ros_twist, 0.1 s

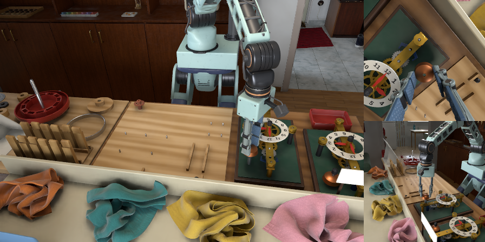R 603 234 106, 0 0 -100, 88 -47 0, 40. Base. Camera 1243 196 681, -77 -20 -61, -21 98 -6

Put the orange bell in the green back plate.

twist: {linear: {x: 0.001, y: -0.005, z: 0.001}, angular: {x: 0.02, y: -0.03, z: -0.07}}
gripper: {position: 0.036}
cmd_vel: {linear: {x: 0.000, y: 0.000}, angular: {z: 0.00}}
